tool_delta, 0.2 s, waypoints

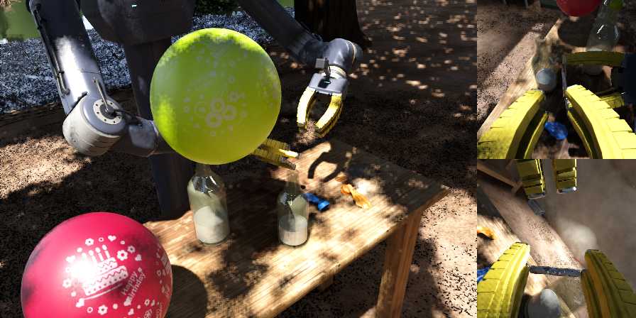R 93 452 783, 85 6 -53, -36 -66 -66, 67. L 149 400 827, -47 55 -69, -86 -9 51, 25. Camera 616, -4 49 87, 100 8 0

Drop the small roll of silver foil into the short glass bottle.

R511508501503513478499 L511508527494499503499
